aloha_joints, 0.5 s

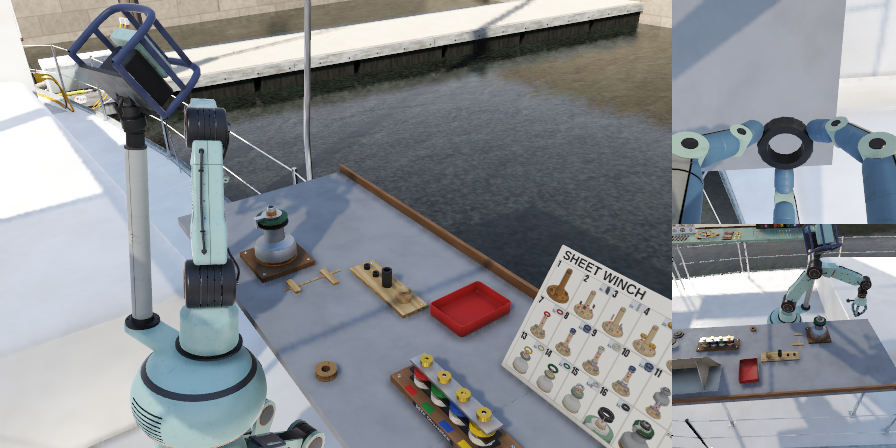R joints -54 16 86 -10 71 -69, 310 398 135, 0 2 -100, -57 82 1, 42, tips 0 -28 146, 26 15 146, -25 15 146. Torso joints 140. Base. Camera -743 -1010 941, 67 56 -49, 62 -78 -5
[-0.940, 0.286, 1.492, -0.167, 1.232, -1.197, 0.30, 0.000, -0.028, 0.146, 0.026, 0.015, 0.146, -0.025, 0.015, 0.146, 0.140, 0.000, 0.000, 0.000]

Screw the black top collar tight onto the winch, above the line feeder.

[-0.786, 0.055, 1.556, -0.135, 1.385, -1.690, 0.19, 0.000, -0.016, 0.142, 0.011, 0.006, 0.140, -0.009, 0.005, 0.140, 0.140, 0.000, 0.000, 0.000]
